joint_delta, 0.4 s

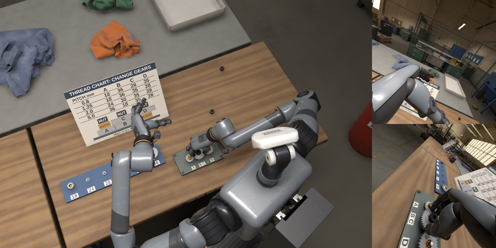R joints 20 59 -66 129 23 -47 28, 392 -62 925, -1 -1 -100, 61 79 -1, 32, tips 17 22 123, 26 71 125, 6 71 125, -13 40 66. L joints 23 61 5 127 -102 58 -103, 485 83 1363, 15 -88 -45, -99 -15 -5, 96, tips 17 13 122, 29 -106 124, 6 -107 125, -18 -107 121. Torso joints 797. Base. Camera -66 464 2581, 32 -31 -89, -69 -72 0

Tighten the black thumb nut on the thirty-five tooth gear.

R529519488496561535441501t500500500i501500500m500500500r500500499 L501500498499500500500500 B500500500
